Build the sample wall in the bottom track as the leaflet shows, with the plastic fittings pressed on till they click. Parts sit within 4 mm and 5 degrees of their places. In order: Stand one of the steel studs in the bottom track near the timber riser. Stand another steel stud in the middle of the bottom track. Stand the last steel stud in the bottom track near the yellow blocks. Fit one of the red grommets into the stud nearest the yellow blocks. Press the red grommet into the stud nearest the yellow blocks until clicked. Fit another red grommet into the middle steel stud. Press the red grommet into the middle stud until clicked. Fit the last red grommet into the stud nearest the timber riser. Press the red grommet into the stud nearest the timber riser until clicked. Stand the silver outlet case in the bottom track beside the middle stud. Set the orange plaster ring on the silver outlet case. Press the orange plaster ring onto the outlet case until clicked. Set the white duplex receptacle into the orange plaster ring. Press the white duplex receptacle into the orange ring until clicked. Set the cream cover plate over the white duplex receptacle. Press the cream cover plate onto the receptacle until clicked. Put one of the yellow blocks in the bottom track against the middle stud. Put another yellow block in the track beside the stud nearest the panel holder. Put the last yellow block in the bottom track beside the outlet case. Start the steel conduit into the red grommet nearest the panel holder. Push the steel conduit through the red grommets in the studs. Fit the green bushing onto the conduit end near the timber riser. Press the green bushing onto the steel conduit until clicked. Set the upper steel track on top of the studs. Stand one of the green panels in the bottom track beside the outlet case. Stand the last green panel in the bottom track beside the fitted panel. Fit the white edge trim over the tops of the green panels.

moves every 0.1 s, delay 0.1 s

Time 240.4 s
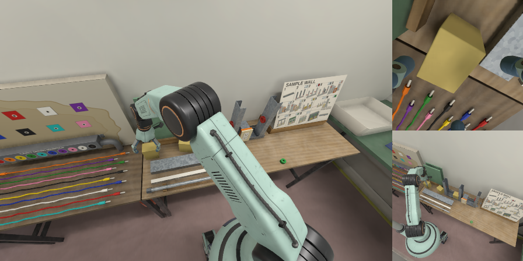C550 R433658359482598496519500402100t500442647i550529646m449529647e496551308 E488550

R500516500
R500514500
R500510500
R500506500
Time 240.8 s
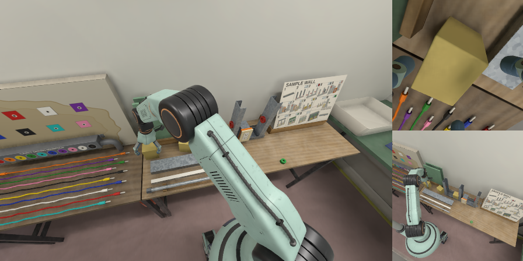C550 R434664359483598497519500402100t500442647i550529646m449529647e495554310 E488550

hold
hold
hold
R501501498t500506500i496497500m504498500
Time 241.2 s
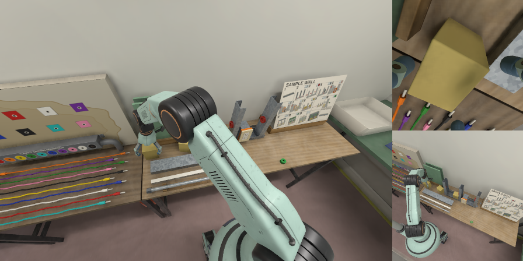C550 R434665359482598497519500402100t500442647i550529646m449529647e495554310 E488550

R501503497
R500503498i495497500m504498500
R500503499i495498500m504498500
R500503500i495498500m504498500
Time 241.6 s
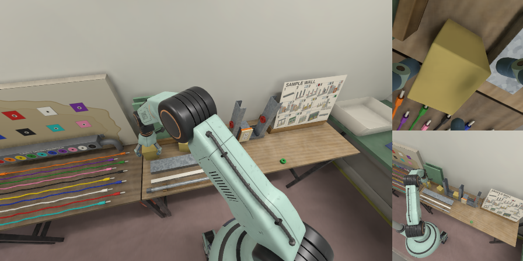C550 R434666358482598497519501402090t500447647i545526646m454527647e495554310 E488550

R500503500t500496500i495497500m504497500
R500502500i496497500m504497500
Ri496497500m504497500
R500501500i496497500m504498500
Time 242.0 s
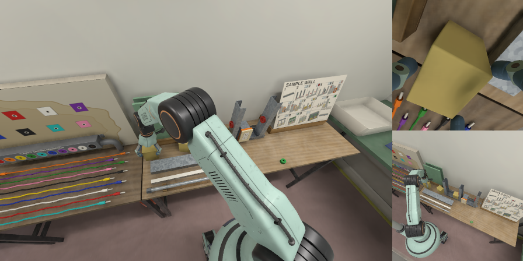C550 R434667358482598497519501402084t500444647i540523646m458524647e495555310 E488550

R500501500500501500500i496498500m504498500
Ri496498500m504498500
R500500500500500500500i496498500m504498500
Ri496498500m504498500
